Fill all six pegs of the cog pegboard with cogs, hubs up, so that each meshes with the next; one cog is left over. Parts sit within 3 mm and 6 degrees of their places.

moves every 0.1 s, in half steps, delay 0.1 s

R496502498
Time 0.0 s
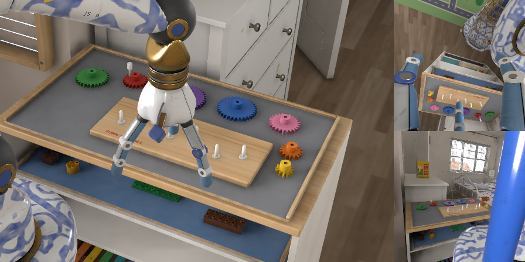C537 R494669453500600500421500561142t500418647i571541647m429541647e418586425

B503498503
B510493510
B520487519
R503502499 B529482527
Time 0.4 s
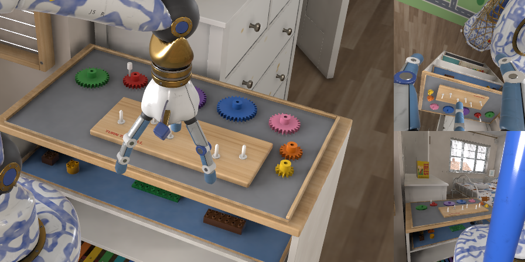C537 R497669456501600500420501560142t500418647i571541647m429541647e420586426

B536479533
B540477537
B540476538
B538476536
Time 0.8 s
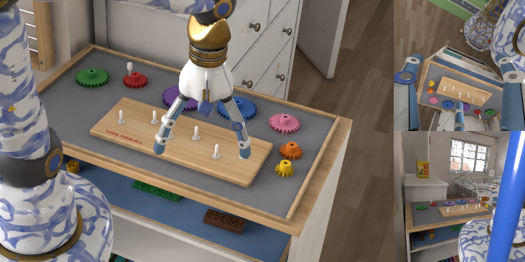C537 R511670472500600500414500551142t500418647i571541647m429541647e436586434

B534479531
B527483525
B517489517
R494498494 B508495508
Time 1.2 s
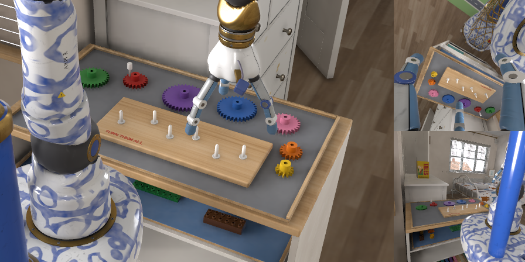C537 R522670486500600500410500543142t500418647i571541647m429541647e452586442

hold
hold
hold
R507508508500502500500t500503500i498499500m502499500
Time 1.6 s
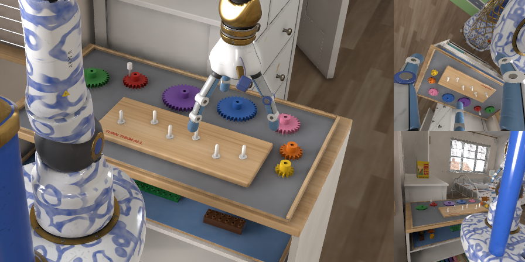C537 R522669487500600500410500543142t500418647i571541647m429541647e454586443

R515514522500504500500t500508500i493496500m507496500
R530524541500508500500t500512500i490494500m510494500
R544534558500510500500t500511500i491495500m509495500
R551542569501510498500t500508500i491495500m509495500
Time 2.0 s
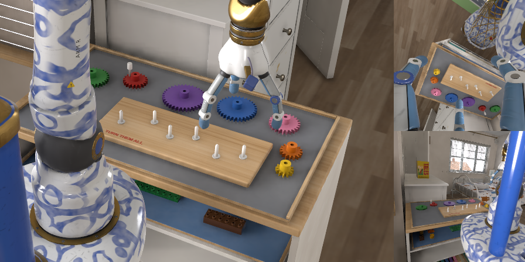C537 R528673494500600499412500547128t500428647i562536647m438536647e457585453

R557548574501512498500t500506500i491495500m509495500
R557550574503512499500t500505500i491495500m509495500
R558552577503510499500t500505500i491495500m509495500
R556554576502510496500t500506500i491495500m509495500
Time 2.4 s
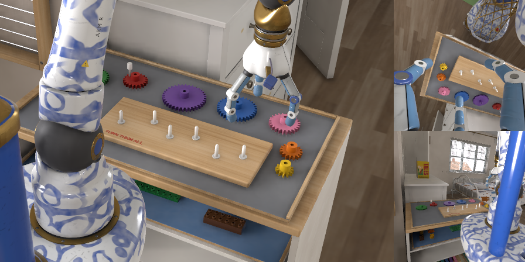C537 R540683511499600499416500554107t500436647i552530647m448530647e467588480

R555556575502510496500t500507500i491494500m509494500
R556558574503512499500t500508500i490494500m509494500
R555562571503512499500t500508500i490494500m510494500
R551568566504510497500t500508500i490494500m510494500e558580577
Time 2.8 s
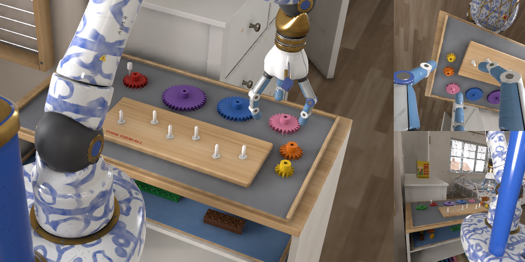C537 R553695528499600499420500560084t500445647i541524647m458524647e479599500

R547572564504510497500t500508500i489494500m511494500
R542582557503510499500t500509500i489494500m511494500
R533586543503512499500t500512500i490495500m510495500
R519576524504510497500t500512500i495497500m505497500
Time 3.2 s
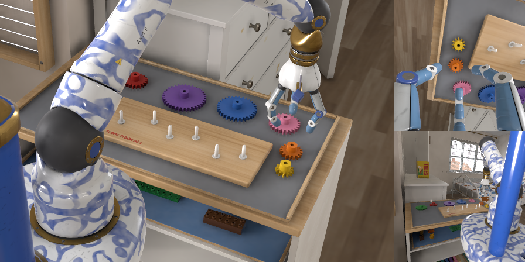C537 R563712541499600499425500566059t500455647i529517647m471517647e491615513

R507562508502506496500t500513499i497498499m504498499
R502538501t500504499i494496498m506496498
R498520499t500513496i481489492m519489492
R497508496t500504500i500500501m500500501
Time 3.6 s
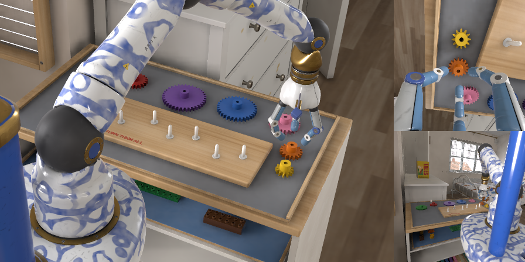C537 R565723544500600499428500569040t500468646i523513646m477513646e496623517

Rt500508499i494497498m506497498
R499502497t500498502i510506504m490506504
hold
Ri507504502m493504502
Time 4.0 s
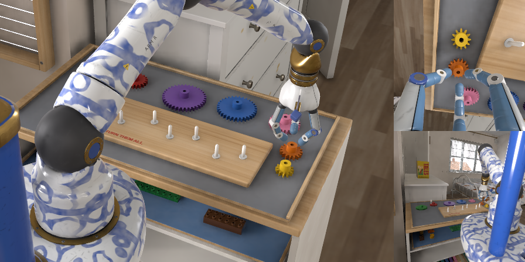C537 R565724544500600500428500569031t500474646i519511645m481511645e496623517

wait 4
R497500496
hold
hold
hold
R499502497
R500506496
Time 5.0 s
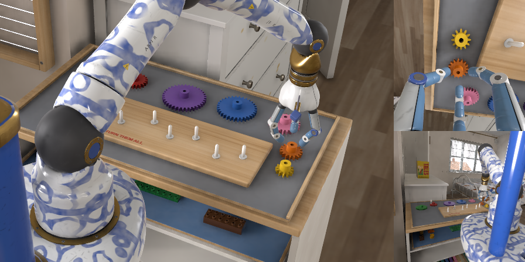C537 R565724543500600500428500569040t500472647i524514647m476514647e496623517

R502508496
R502510496
R499510497
R499510497
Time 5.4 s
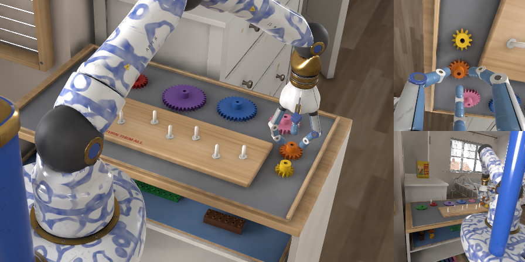C537 R566726543500600500428500569040t500472647i524514647m476514647e496624517

R497510496e506524515
R497510496e506524515
R498510499e509524512
R499510497e510524510
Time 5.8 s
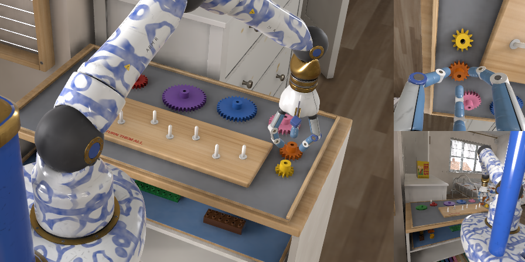C537 R566728543500600500428500569040t500472647i524514647m476514647e496625518

R499510497t500505500i495497500m505497500e509524509
R496508498e509524512
R498508499t500505500
R499510497t500505500i495497500m505497500
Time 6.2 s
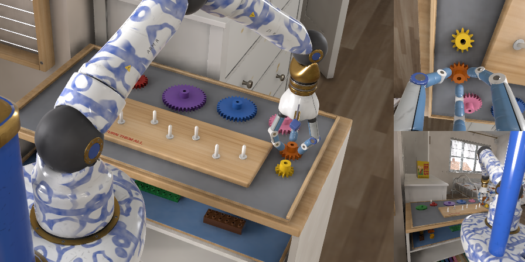C537 R565730543500600500428500569033t500475647i521512647m479512647e497626518

R499510497t500505500i495497500m505497500
Rt500505500i495497500m505497500
Rt500505500i495497500m505497500
R497500496t500503500i495497500m501500500
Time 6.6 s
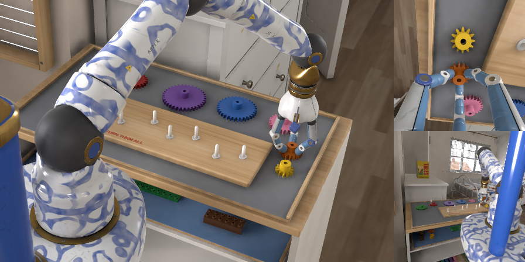C537 R566731543500600500428500569022t500481647i516509647m483510647e497627519

Rt500503499i496497498m505497498
Rt500509495i488493493m513492493
Rt500515492i482490488m520489488
Rt500512494i486492491m516491491
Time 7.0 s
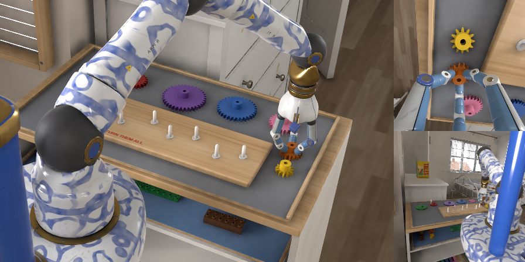C537 R565731543500600500428500569018t500482647i514508647m485509647e497627519

Ri487492492
R499492497m515491492
R499480497
R493460496502502501500
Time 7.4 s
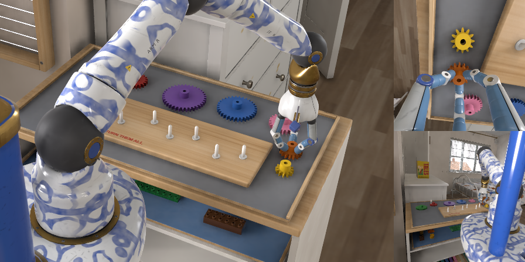C537 R566730543500600500428500569017t500483646i513508646m485509647e497626518

R483436493502504501500
R461430483500506500500
R432444474498506499500t500512494i486491492m516491491
R412466468497508501500t500514493i484490490m517490489e437454495
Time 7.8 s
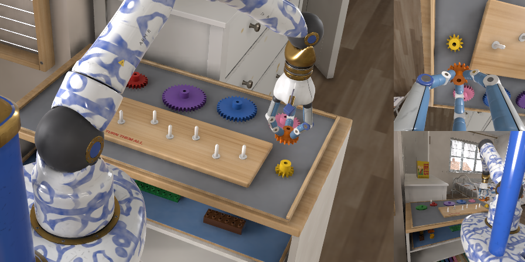C537 R560717541501600501430500571017t500483646i513508646m485509647e492617515

R402484467499510502500t500515492i483488489m519488488e435460494
R410498469499508502500t500516492i482488488m520488487
R432506474497506501500m520488488
R457510483
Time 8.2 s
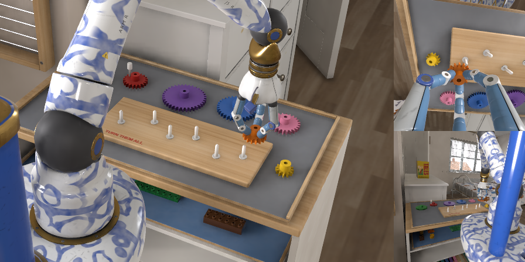C537 R540715535500600501434500575017t500483646i513508646m486508646e477605510

R478510490t500513493i485490490m517490490
R493508496t500512494i487491492m515491491
R497506496t500511495i488491493m514491492
R499504497
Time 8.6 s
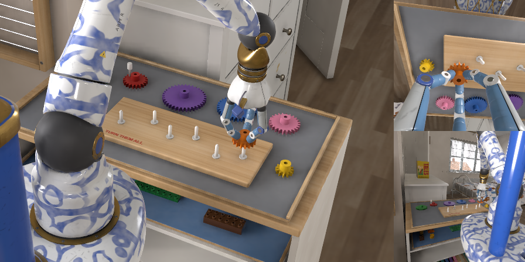C537 R536717534500600500435500576017t500483646i514508646m486509646e474603509

hold
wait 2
R500504500501504498500
R502508501501506498500
R501510498501504498500
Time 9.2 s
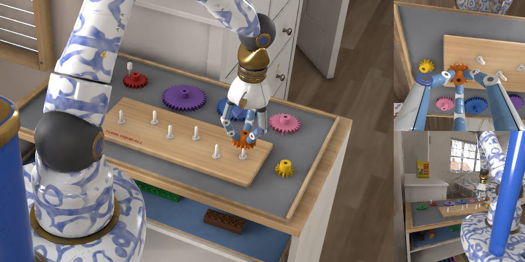C537 R536717534500600500436500577017t500482646i514508646m486508646e474604509

R501512498
R499512497
R499512497
R499510497
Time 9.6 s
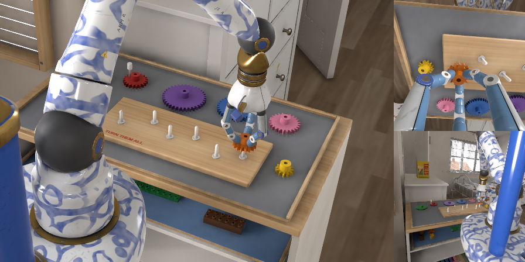C537 R537720534501600500437501578017t500482646i514508646m486508646e475605510

R498510499
R498512499m513491493
R499512497
R500512496
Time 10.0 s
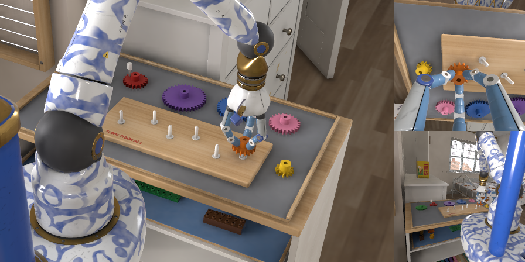C537 R537722534501600500437501578017t500482646i514508646m486508646e476606511

R499510497
R499510497
R499512497
R499512497
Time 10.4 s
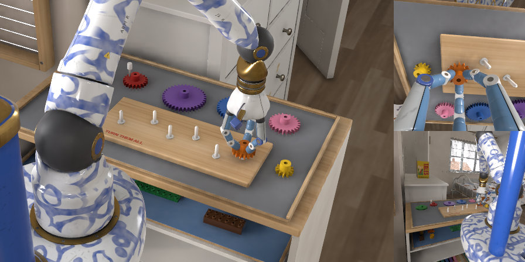C537 R537724534501600500437501578017t500483646i514508646m485508646e477607512

R499512497
R499510497
R499510497
hold
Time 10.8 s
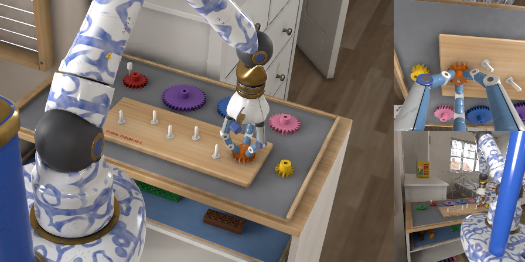C537 R537727534501600500437501578017t500483646i514508646m485508646e478608513

R499504497
Rt500514494i486490492m515489491
Rt500515492i484489490m517488489
Rt500512494i487491492m514490492
R499502497t500504498i495497498m505497498
R499500497t500499500i501500500m499500500
Rt500499500i501501500m499501500
R499500497t500498500i502501500m498501500
Rt500498500i502501500m498501500
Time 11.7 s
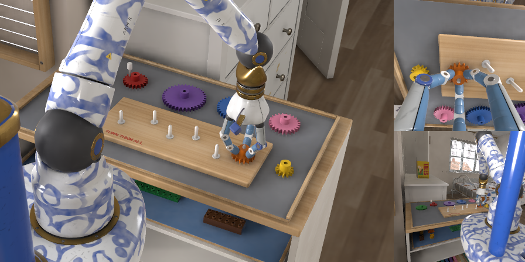C537 R537727534501600500437501578022t500480646i515509646m483509647e478608513

Rt500495500i505503500m495503500
Ri505503500
R498498499t500499500i503501500m498501500
R498488499t500496500i505503500m496503500
R500474500t500496500
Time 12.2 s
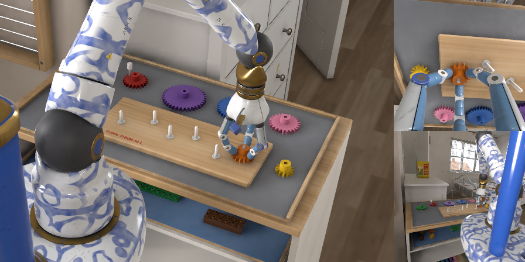C537 R537727534501600500437501578031t500476646i520512646m479512647e478608513

R511460513500496500500
R526454532500492500500e501518519
R542470557500490500500m499500500e520542538
R556492576500488500500e541564550
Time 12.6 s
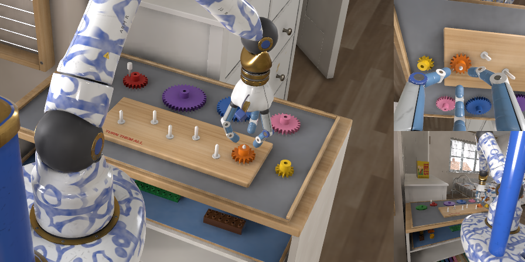C537 R540719538501600500435501576039t500472646i524514646m476514647e477607512

R566504584502484501500e556580551
R563506585502484501500
R563510585502484501500
R561516581503486499500
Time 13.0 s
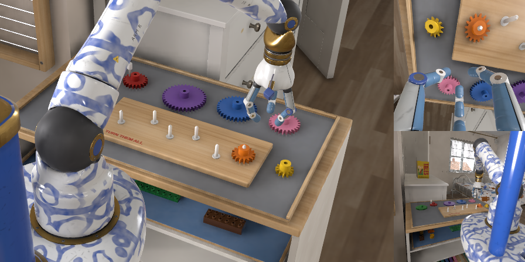C537 R553718556500600499427501569039t500472646i524514646m476514647e486620521

R547526560503488499500
R529534539503490499500
R514528517
R503520504
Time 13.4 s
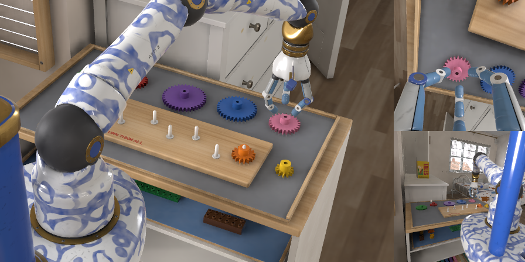C537 R564723570500600499421501561039t500472646i524514646m476514647e497637525

R497510496
R497506496
hold
hold
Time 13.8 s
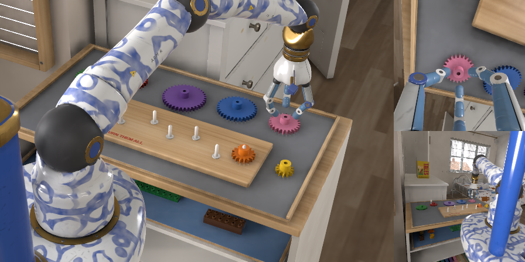C537 R565725571500600500421500561039t500472646i524514646m476514647e498639525

hold
R497502496
R500506496
R500508496
R499508497
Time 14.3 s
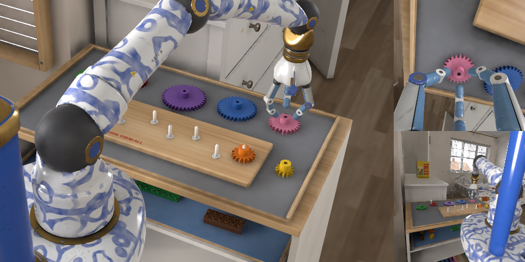C537 R565726571500600500421500561039t500472646i524514646m476514647e499639525

R497510496
R497510496
R497510496
R497510496
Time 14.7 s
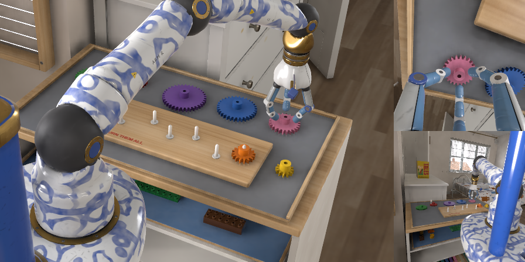C537 R565728571500600500421500561039t500472646i524514646m476514647e499640525

R498510495t500505500i496498500m505498500
R498508495
R497508496t500505500i496498500m504497500
R496510495t500505500i496498500m504497500
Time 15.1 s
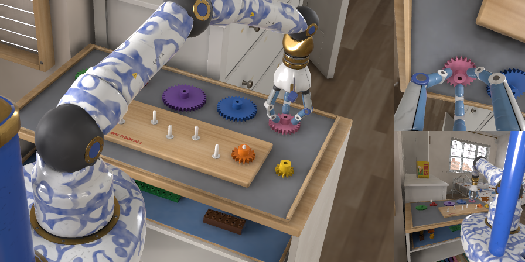C537 R565730571500600500421500561032t500476646i521512646m479512647e499641525

R496508495t500505500i496497500m504497500
R497504496t500505500i496497500m505497500
Rt500505500i496497500m505498500
Rt500499500i496498500m505498500
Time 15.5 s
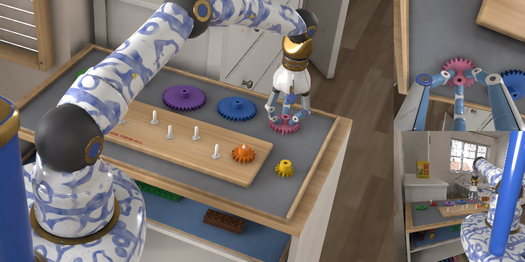C537 R565731571500600500421500561022t500482647i517510647m484509647e500642525

Rt500502499i497498499m503498499
Rt500509496i489494494m510494494
Rt500515493i483490489m517490489
Rt500517492i480489488m520489488
Rt500515492m519489488
R497494496
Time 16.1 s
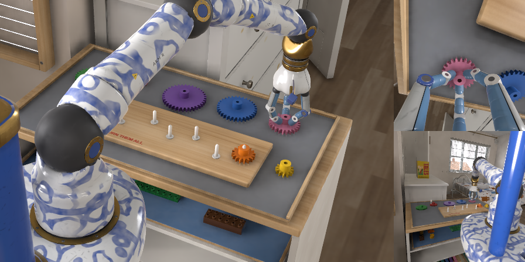C537 R565732571500600500421500561017t500484646i515508646m486508646e500642525

R497482496
R491462491
R477442480502498501500e482472499
R460436465502496501500
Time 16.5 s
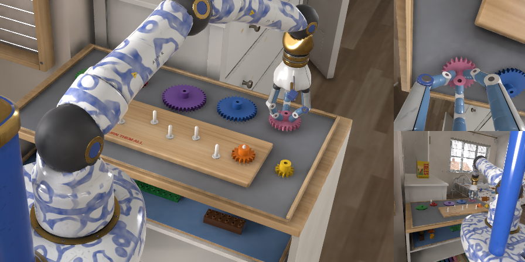C537 R565728570500600500421500561017t500484646i515508646m486508646e499639525

R440446447500494500500
R426462435498494499500
R420478429497494501500
R418490428497494501500e450446479
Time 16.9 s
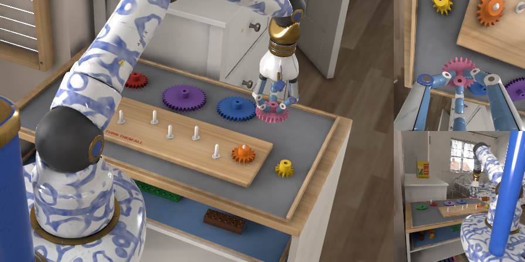C537 R553716560501600501419500558017t500484646i515508646m486508646e486620520

R418498428497494501500e452454479
R417500427499494502500e458458473
R419502427499494502500
R426504435
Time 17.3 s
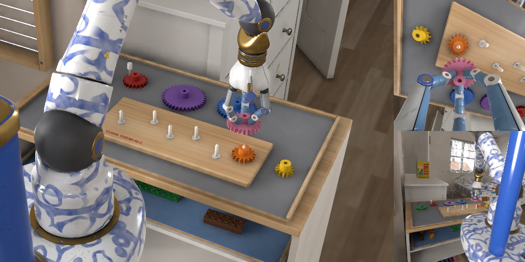C537 R535715545500600501416500554017t500484646i515508646m486508646e474605511

R442506448497496501500
R462508466t500514493i481491489m519488488
R483508482
R493506492
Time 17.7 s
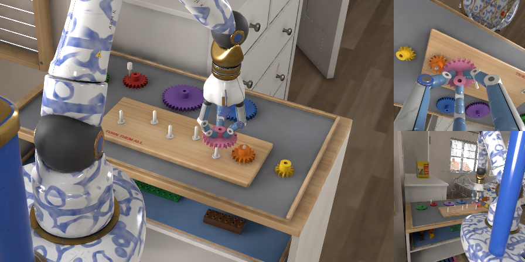C537 R522717535500600501415500552017t500484646i515508646m486508646e468598503

R497506496
hold
hold
hold
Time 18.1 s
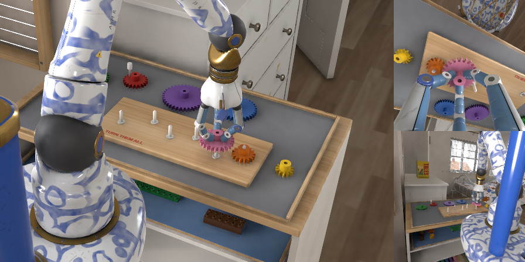C537 R522718534500600500415500552017t500484646i515508646m486508646e468598503

hold
R499504497500498500500
R500508496
R500510496501498498500
R499512497
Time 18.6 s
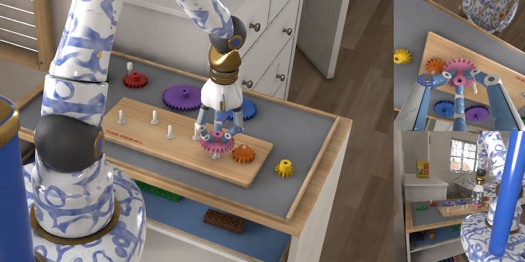C537 R522719534500600500414500551017t500484646i515508646m486508646e469598504

R499510497
R501510498
R499510497
R499510497
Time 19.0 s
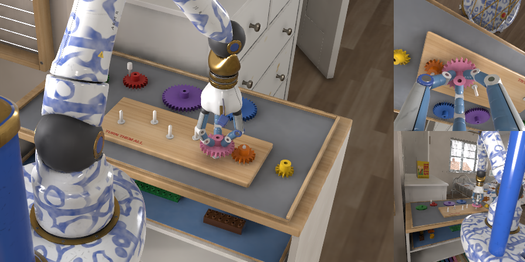C537 R522721534500600501414500551017t500484646i515508646m486508646e470599505

R499510497
R499510497
R499510497
R498510499
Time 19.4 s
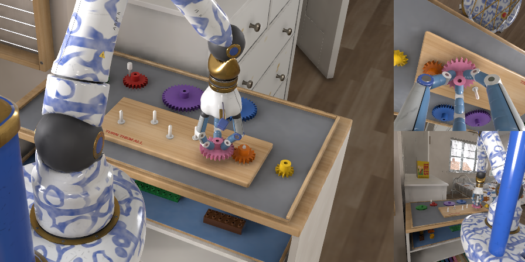C537 R522723533500600501414500551017t500484646i515508646m486508646e471600506

R498510499
R499510497
R499510497
R499510497
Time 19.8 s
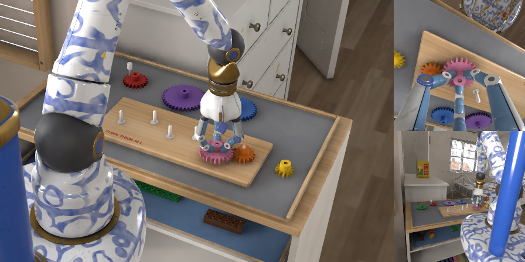C537 R522726534500600501414500551017t500484646i515508646m486508646e472601507

R499512497
R499510497
R499506497
hold
